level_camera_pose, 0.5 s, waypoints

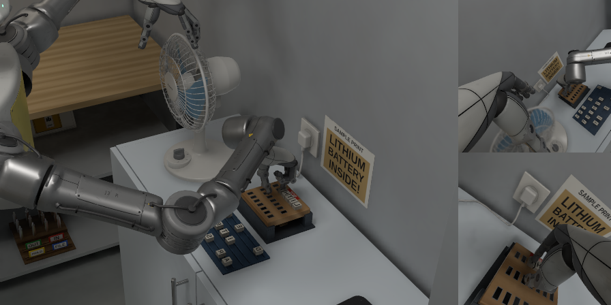R 130 1107 1494, 1 100 1, 90 -1 44, 13, tips 15 29 134, 16 71 135, 7 47 80, -11 44 71. L -137 742 1562, 0 100 0, -99 0 -16, 104, tips 9 10 133, 25 -112 135, 6 -113 135, -11 -113 131. Base. Camera 1990, 0 56 83, 100 -1 0
R532777624501600501590499544013t500500500i500500500m500500500r500500500 L466685640500600500401500484104t500500500i500500500m500500500r500500500 B500500500

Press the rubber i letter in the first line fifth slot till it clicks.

R532779623500600500590500544015i499502501 L466686641500600500401500484104
